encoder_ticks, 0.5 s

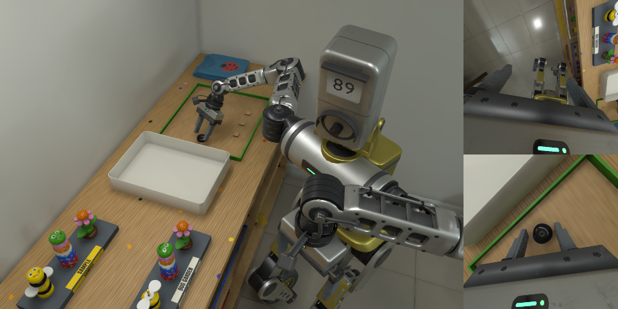R joints 89 145 -114 93 -59 51 -71, 67 -624 41, 50 2 -87, 4 -100 0, 53. L joints 152 39 -120 100 137 -98 51, 359 186 401, 0 0 -100, 0 -100 0, 110. Torso joints 352. Base. Camera 707 410 1069, -44 -58 -69, -80 61 1
3059,3693,750,3102,1379,2630,1239,53,3782,2496,688,3184,3603,932,2630,110,352,0,0,2048

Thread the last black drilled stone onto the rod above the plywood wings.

3035,3666,707,3087,1434,2581,1196,53,3782,2496,688,3183,3603,932,2630,110,351,0,0,2048
